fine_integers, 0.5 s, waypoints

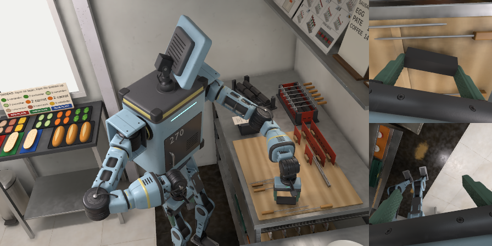R 298 -269 134, 0 0 -100, 0 -100 0, 110. L 566 135 40, -1 1 -100, -83 -55 0, 85. Base. Camera 1040 -855 1337, -59 54 -61, 73 67 -12
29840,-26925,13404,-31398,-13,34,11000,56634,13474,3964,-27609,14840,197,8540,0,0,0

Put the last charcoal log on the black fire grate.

29839,-26918,13408,-31398,-15,33,11000,56745,13422,14264,-27613,14842,200,7640,1,-3,-1
